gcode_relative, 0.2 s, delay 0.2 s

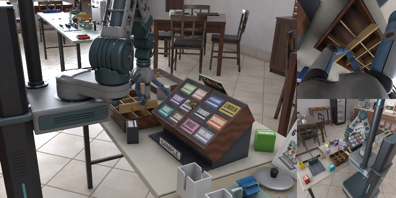R 349 71 92, -1 4 -100, -1 100 4, 0, tips 0 -7 156, 126 0 136, 0 9 156, -126 0 136. Base. Camera -166 -1065 594, 40 84 -37, 90 -43 1

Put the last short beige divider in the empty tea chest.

G91 G1 X0.3 Y0.3 Z-0.3 A0.0 B0.0 C0.0 S0.2
